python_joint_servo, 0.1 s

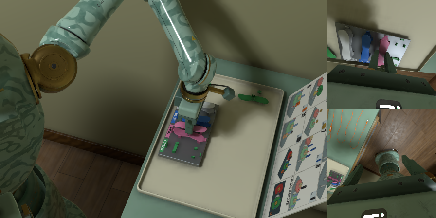R joints 137 9 -95 88 -94 112 -138, 450 17 277, 0 0 -100, 0 -100 0, 110. L joints 65 127 -77 125 121 -69 59, 248 530 58, 5 -6 -100, 68 -73 8, 17. Torso joints 215. Base. Camera 881 110 1096, -54 29 -79, 48 88 0
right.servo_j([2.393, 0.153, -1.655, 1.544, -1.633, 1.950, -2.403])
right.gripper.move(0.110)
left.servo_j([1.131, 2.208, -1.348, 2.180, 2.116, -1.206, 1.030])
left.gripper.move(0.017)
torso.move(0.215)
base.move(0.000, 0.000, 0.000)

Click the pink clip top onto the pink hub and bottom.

right.servo_j([2.393, 0.152, -1.656, 1.543, -1.633, 1.950, -2.404])
left.servo_j([1.205, 2.222, -1.434, 2.144, 2.185, -1.149, 0.891])
left.gripper.move(0.010)
